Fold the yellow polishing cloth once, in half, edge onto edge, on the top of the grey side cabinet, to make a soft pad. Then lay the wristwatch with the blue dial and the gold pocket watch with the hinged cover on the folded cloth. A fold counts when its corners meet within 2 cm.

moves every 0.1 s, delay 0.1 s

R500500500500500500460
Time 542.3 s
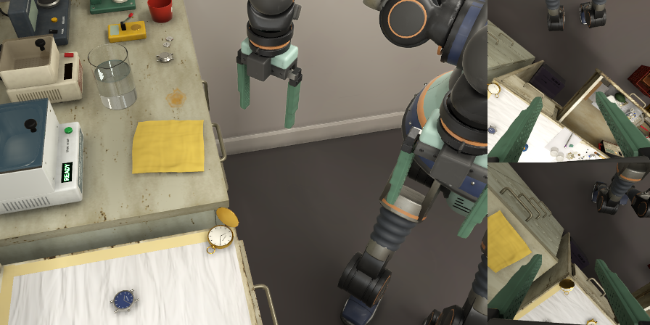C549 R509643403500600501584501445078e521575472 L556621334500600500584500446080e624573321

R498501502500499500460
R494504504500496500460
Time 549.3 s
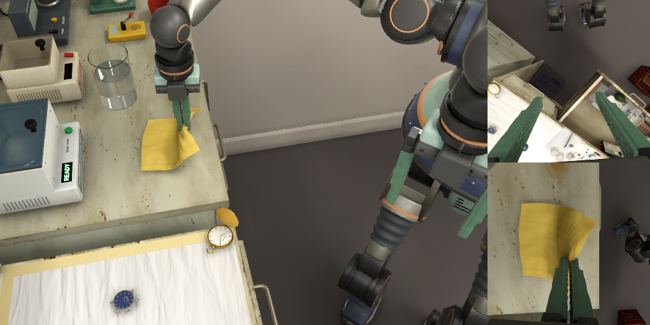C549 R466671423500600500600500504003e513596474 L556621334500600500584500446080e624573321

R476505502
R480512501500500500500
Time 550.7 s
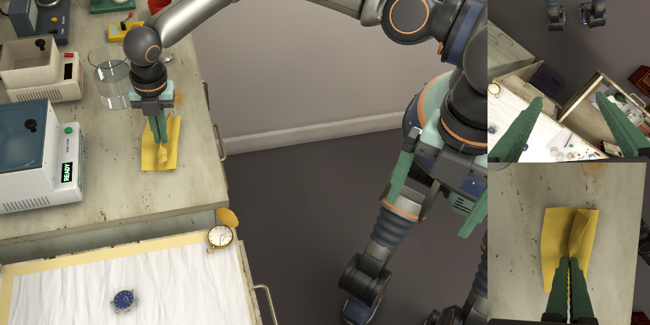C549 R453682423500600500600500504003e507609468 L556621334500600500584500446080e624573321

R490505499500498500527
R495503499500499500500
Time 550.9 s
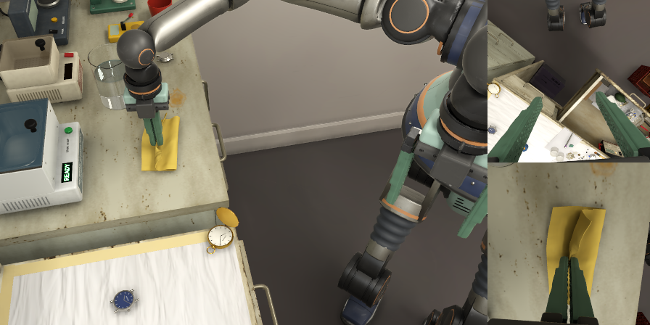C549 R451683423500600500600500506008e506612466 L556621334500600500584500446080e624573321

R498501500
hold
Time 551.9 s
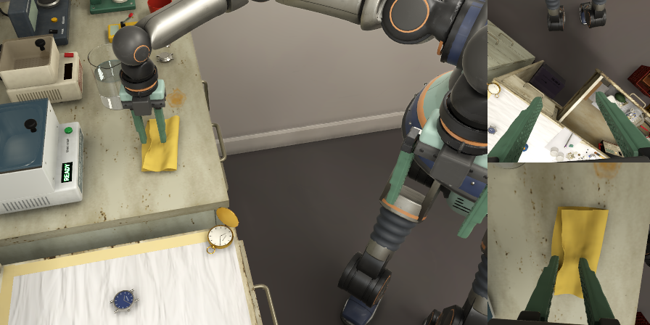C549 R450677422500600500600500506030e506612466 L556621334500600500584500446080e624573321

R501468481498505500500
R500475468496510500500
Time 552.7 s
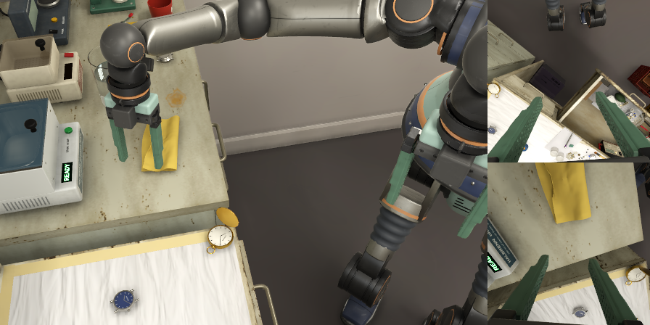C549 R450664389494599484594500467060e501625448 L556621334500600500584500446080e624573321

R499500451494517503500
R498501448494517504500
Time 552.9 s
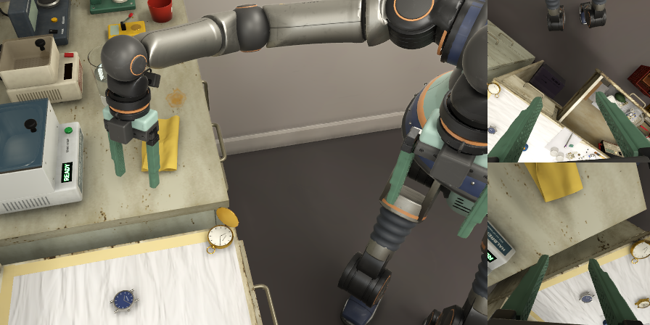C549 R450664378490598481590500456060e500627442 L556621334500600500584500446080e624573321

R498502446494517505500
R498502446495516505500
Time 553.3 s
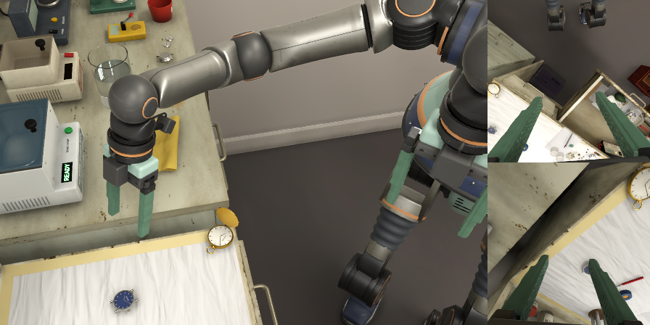C549 R449665354478595476576501435060e500631424 L556621334500600500584500446080e624573321

R499502449495514504500
R499502456496511504500
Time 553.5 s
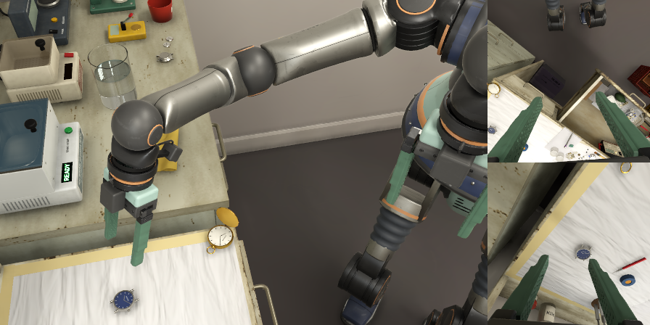C549 R449665343473593475569500427060e502631415 L556621334500600500584500446080e624573321

R499502468497508503500
R499501480498505502500
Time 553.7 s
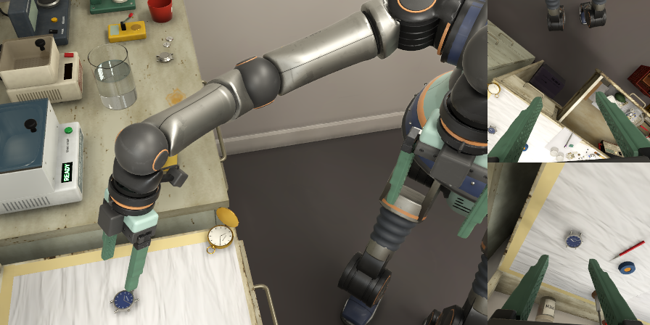C549 R449665335470592475564500423060e504630408 L556621334500600500584500446080e624573321

R499500492
R500500498
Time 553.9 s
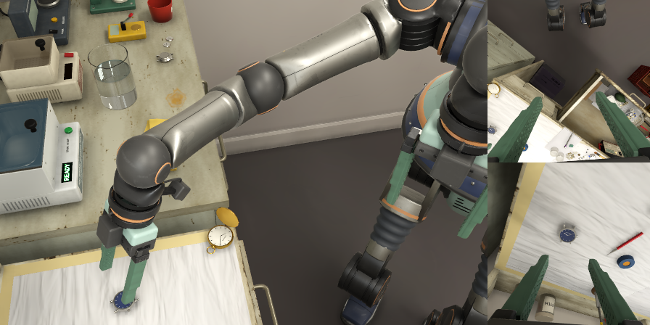C549 R448665333469592475562500422060e504630406 L556621334500600500584500446080e624573321

hold
hold
R498504500500501500500
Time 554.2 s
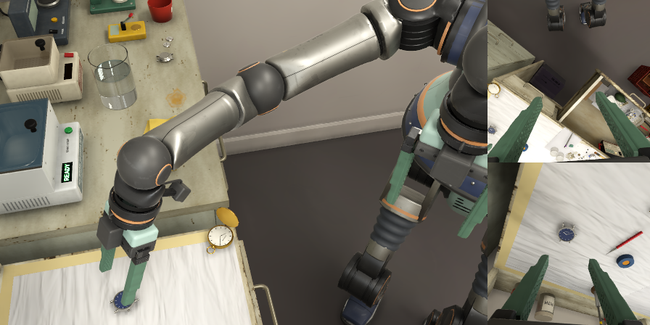C549 R448665333468591475562500422060e504630406 L556621334500600500584500446080e624573321

R496509500
R495517500
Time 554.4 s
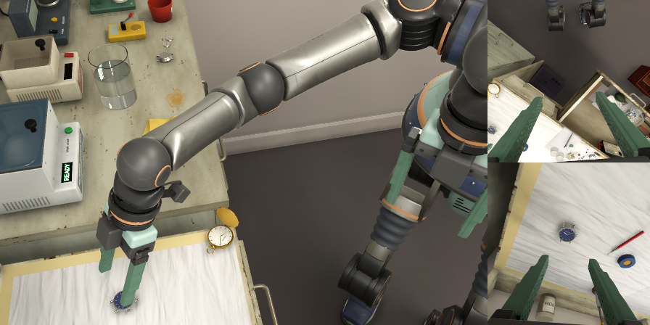C549 R448667333468591475562500421060e504630406 L556621334500600500584500446080e624573321

R494524501
R496527501
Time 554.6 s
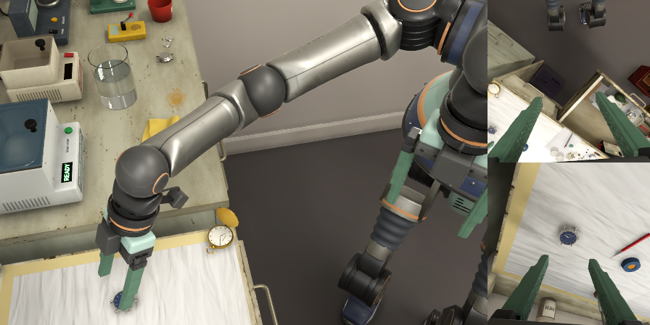C549 R446672333468592475562500421060e505632405 L556621334500600500584500446080e624573321

R498526500
R499519500
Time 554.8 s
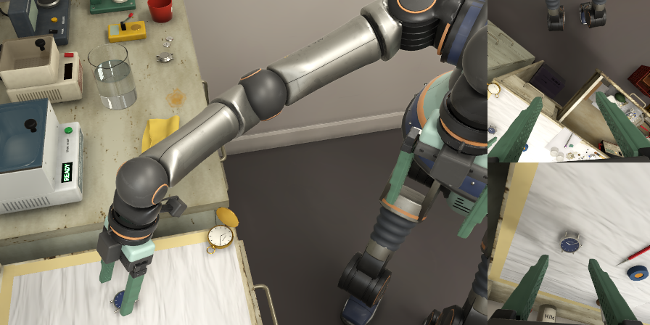C549 R446678333468592475562500421060e506634405 L556621334500600500584500446080e624573321

R500512500
hold
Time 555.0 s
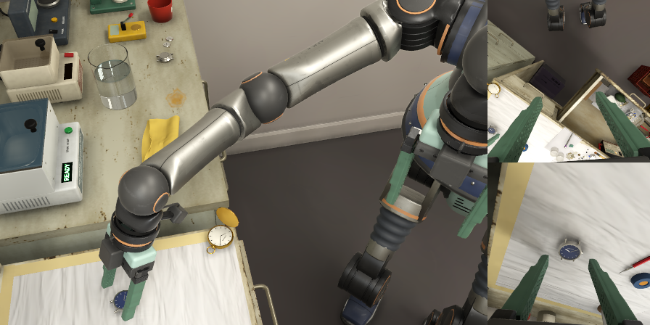C549 R446681333468591475562500421060e506635405 L556621334500600500584500446080e624573321

R500501500
hold
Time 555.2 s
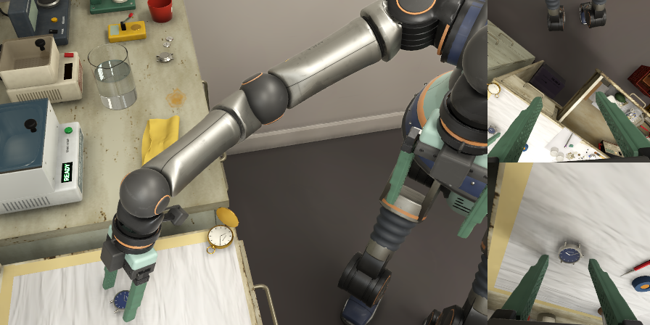C549 R446681333468591475562500421060e506635406 L556621334500600500584500446080e624573321

hold
R500503500
R500507500
R501509500
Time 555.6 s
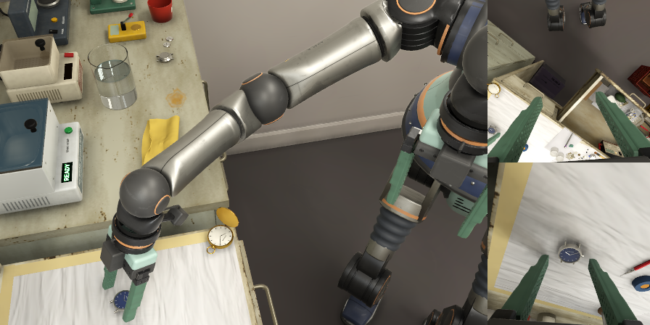C549 R446682333468591475562500421060e506636406 L556621334500600500584500446080e624573321

R501508500
hold
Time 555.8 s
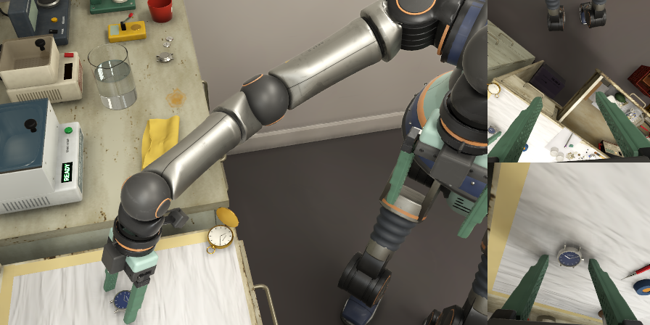C549 R446684333468591475562500421060e507636406 L556621334500600500584500446080e624573321

hold
R501505500500500499460
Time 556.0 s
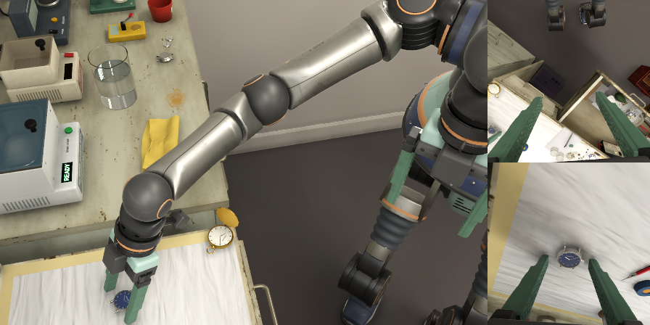C549 R446684333468591475562500421060e507636406 L556621334500600500584500446080e624573321

R501505500500500499460
R501505500500500499460
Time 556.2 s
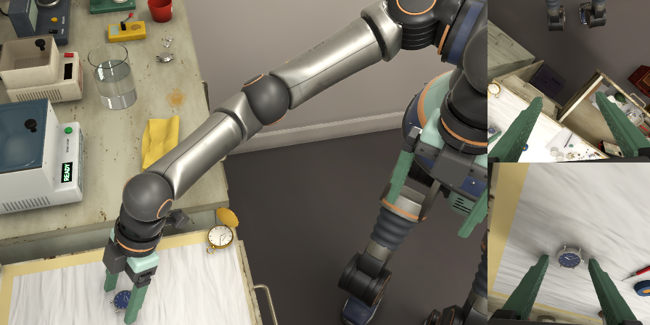C549 R446684333468591475562500421051e507637406 L556621334500600500584500446080e624573321

R501505499500500499460
R501505500500500499460
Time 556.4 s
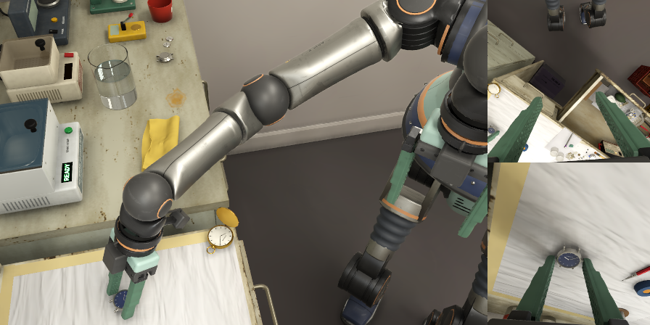C549 R446684333468591475562500421037e507637406 L556621334500600500584500446080e624573321

hold
hold
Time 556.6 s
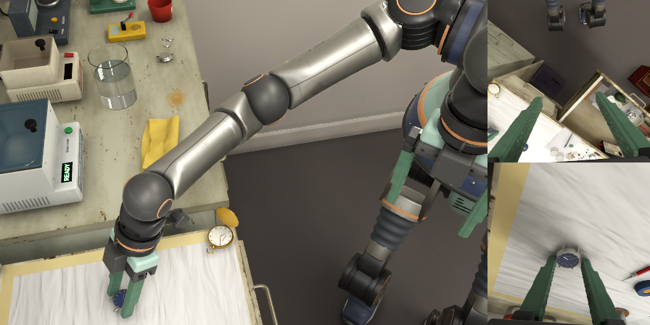C549 R446684334468591475562500421037e507637406 L556621334500600500584500446080e624573321

R501505499
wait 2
R501499499
R501491499
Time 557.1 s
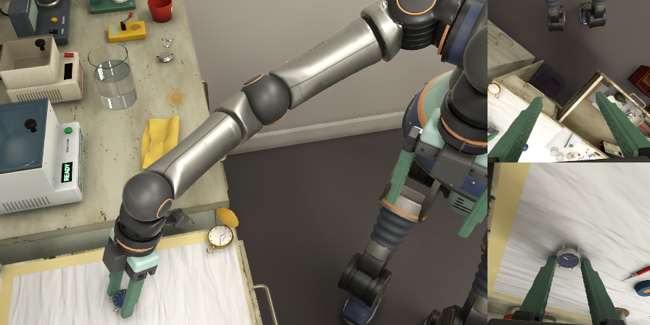C549 R446684333468591475562500421037e507636406 L556621334500600500584500446080e624573321

R500476500
R500464502
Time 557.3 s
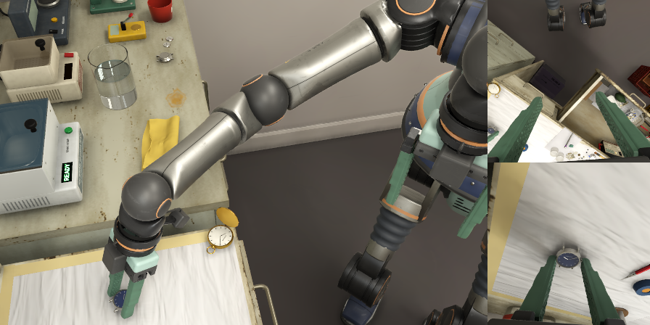C549 R446679333468592475562500421037e506635406 L556621334500600500584500446080e624574321

R500463510
R501470522
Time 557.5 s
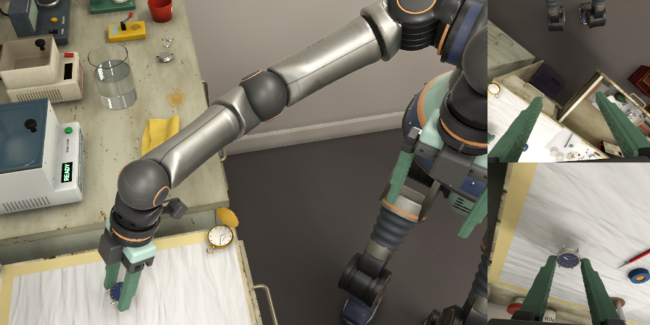C549 R446673334468591475562500421037e505632407 L556621334500600500584500446080e624573321

R501482537
R502493548e491504551
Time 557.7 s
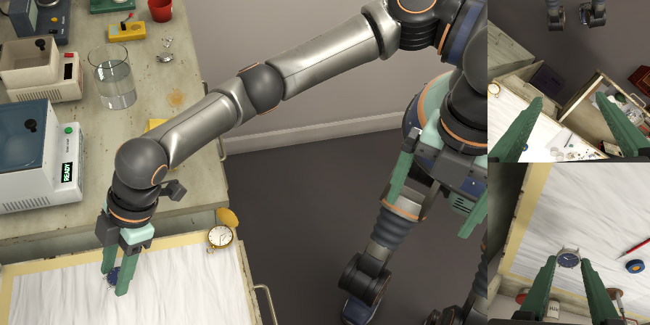C549 R446667340468591475562500421037e503633415 L556621334500600500584500446080e624573321

R502498553
R502498553
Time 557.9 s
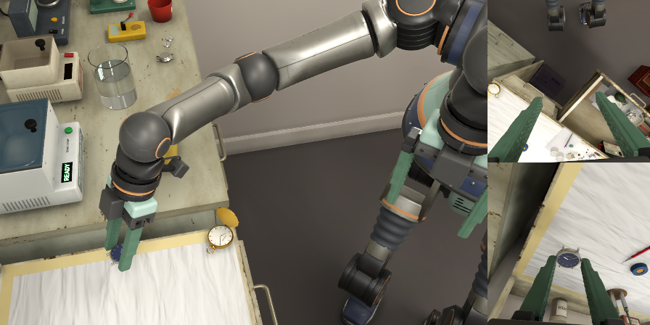C549 R447666351468591475562500421037e501634427 L556621334500600500584500446080e624574321

R502499552500500500500
R502500553
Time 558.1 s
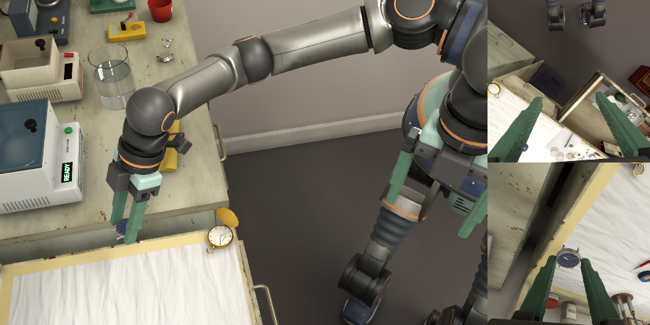C549 R447666363468591475562500421037e501633439 L556621334500600500584500446080e624574321

R502501553
R502501551
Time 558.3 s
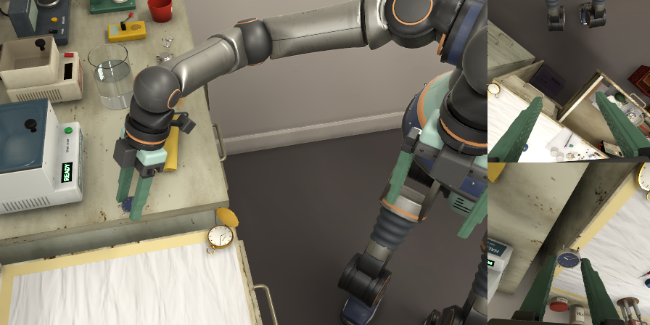C549 R448666374468591475562500421037e502629452 L556621334500600500584500446080e624574321

R502500548500500500500
R502499542e514427541
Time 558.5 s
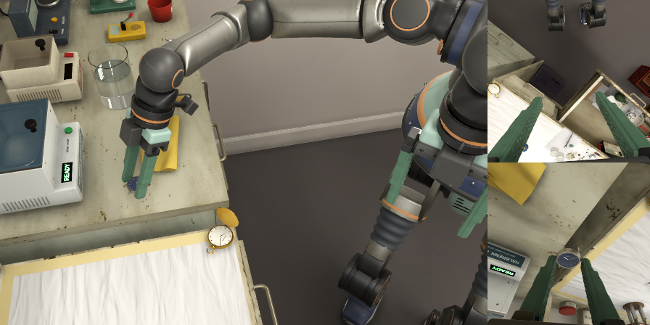C549 R449666385468591475562500422037e505618463 L556621334500600500584500446080e624574321

R502500542500499500500e519421529
R502501548
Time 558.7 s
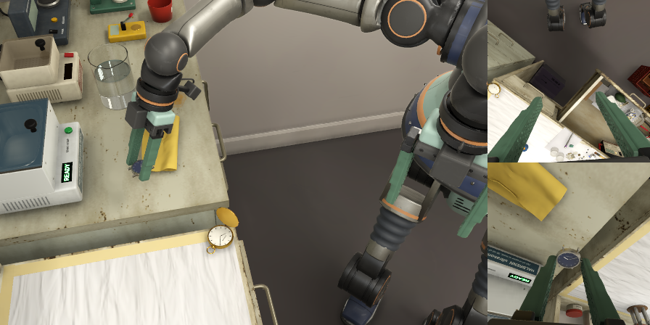C549 R449666394468591475562500422037e509601469 L556621334500600500584500446080e624573321

R501502553
R501502553500501500500
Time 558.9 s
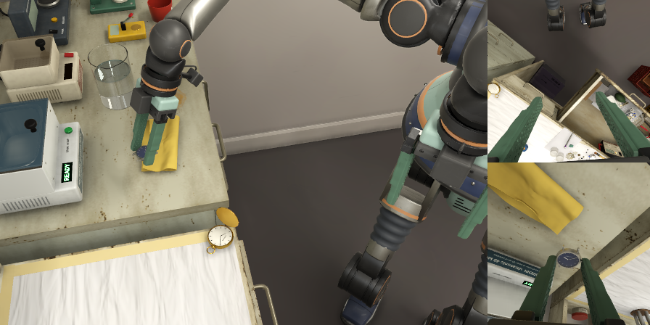C549 R450667406469592475562500422037e514590473 L556621334500600500584500446080e624573321

R502503550
R503504546
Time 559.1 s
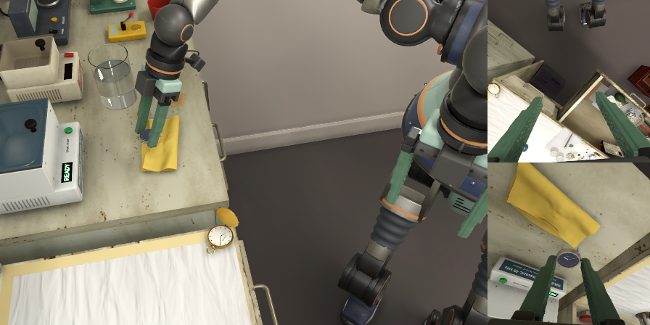C549 R450668417468591475562500421037e519585477 L556621334500600500584500446080e624573321

R502503537
R501502524
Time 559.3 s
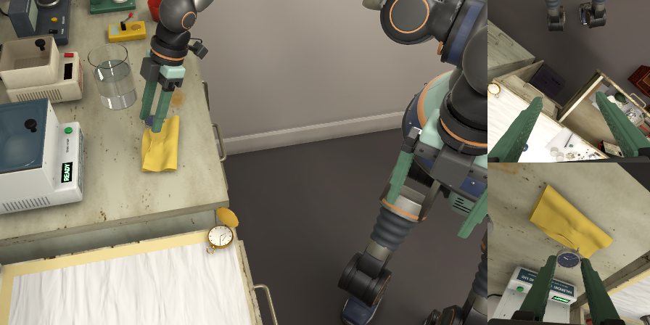C549 R451669427468591475562499421037e523583480 L556621334500600500584500446080e624573321

R501501513
hold
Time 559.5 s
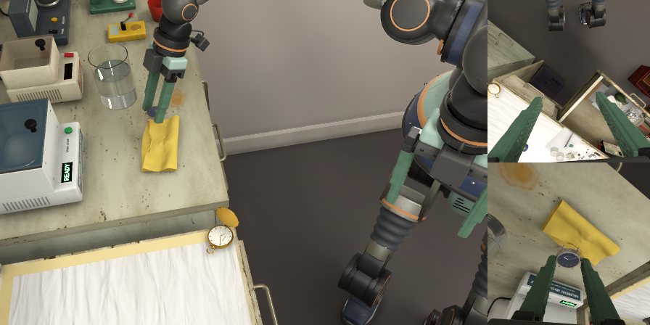C549 R451669431468591475562500421037e524583481 L556621334500600500584500446080e624573321

hold
R500501500
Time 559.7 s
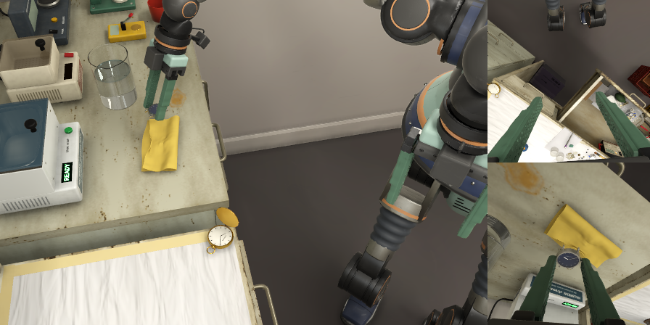C549 R451669431468592475562500421037e524583481 L556621334500600500584500446080e624573321

hold
R500502500
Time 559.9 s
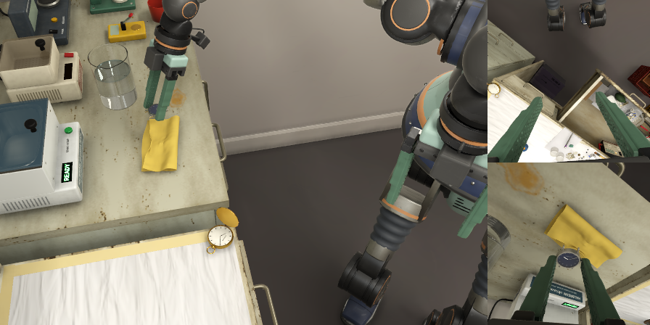C549 R451669431468592475562500421037e524583481 L556621334500600500584500446080e624573321

R500506499
R500514500
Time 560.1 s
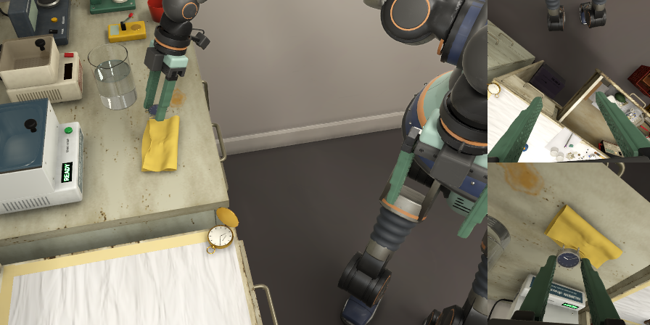C549 R451670431469592475562500421037e523583481 L556621334500600500584500446080e624573321

R500522500
R500525500500500501500
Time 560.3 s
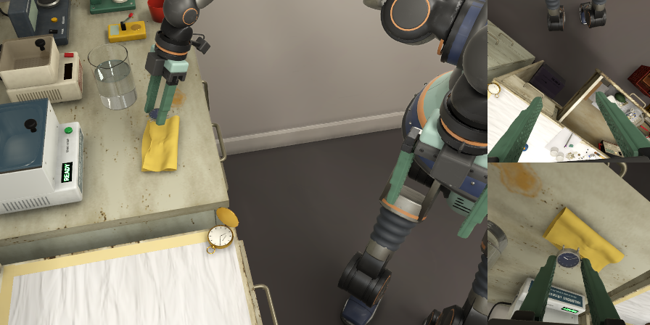C549 R451675431469592475562500421037e522585480 L556621334500600500584500446080e624573321

R500523500
R500517500
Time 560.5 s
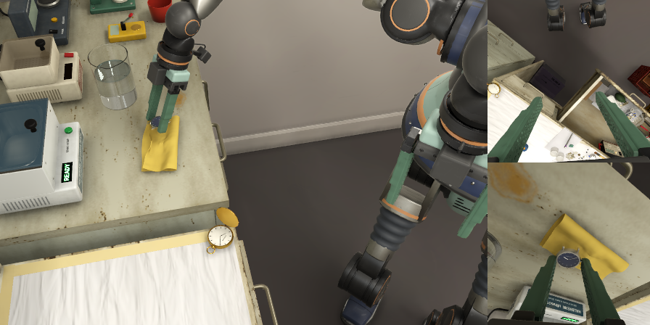C549 R451680431468591475562500421037e520587479 L556621334500600500584500446080e624573321

R500512501
R499507501
